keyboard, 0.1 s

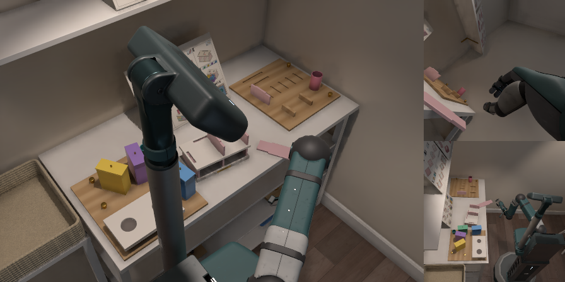R 326 1091 932, 31 46 83, 16 -89 43, 24, tips 15 27 124, 21 66 125, 4 67 125. Base. Camera 1980, 0 73 69, 100 0 0

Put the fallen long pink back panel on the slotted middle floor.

> a5 f14 w7 i3 q1 l1 x1
